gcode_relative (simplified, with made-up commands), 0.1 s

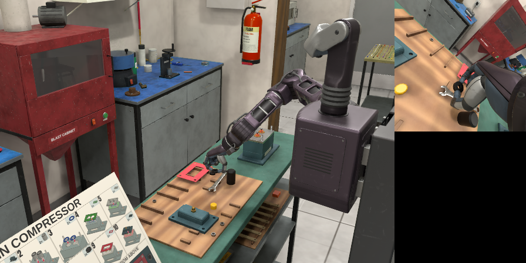R 471 -142 94, -1 0 -100, 100 9 -1, 10, tips 14 21 91, 15 52 92, 6 37 55, -8 35 49, -18 34 44. Base. Camera -192 895 775, 54 -75 -39, -81 -58 0

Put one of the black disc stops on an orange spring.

G91 G1 X1.3 Y-23.0 Z2.9 A0.0 B0.0 C0.0 S0.0
